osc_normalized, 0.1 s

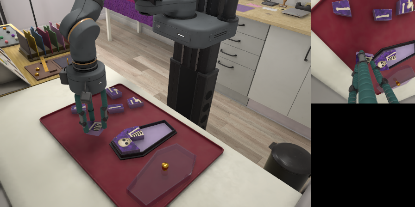R 613 172 80, 0 0 -100, -98 -18 0, 48. Camera 874 706 585, -56 -57 -60, -73 68 4

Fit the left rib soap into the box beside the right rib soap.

[-0.043, 0.060, -0.001, -0.006, 0.000, 0.263, 0.40]
